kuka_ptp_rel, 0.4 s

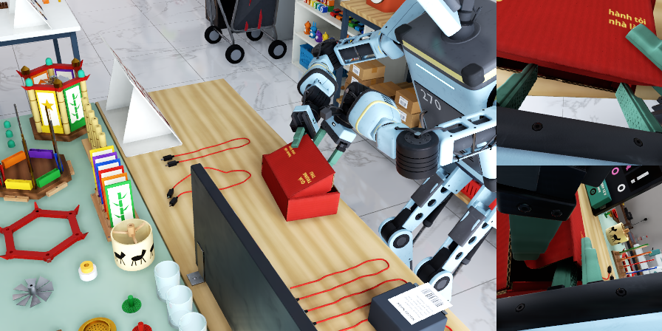R joints 68 57 -66 122 21 -19 -29, 518 -112 115, 64 71 -28, 42 -3 91, 7. L joints 107 6 -92 107 51 -93 96, 466 -59 100, 49 -5 -87, -8 -100 1, 100. Torso joints 409. Base. Camera 1159 1131 987, -30 -77 -56, -93 36 1

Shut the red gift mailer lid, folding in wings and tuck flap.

R: PTP_REL {A1 -7.09, A2 -1.54, A3 4.87, A4 -0.27, A5 -8.42, A6 1.65, A7 -0.23}
R: GRIP(5.9)
L: PTP_REL {A1 -0.61, A2 -0.05, A3 -0.51, A4 0.43, A5 -0.71, A6 -0.03, A7 0.62}
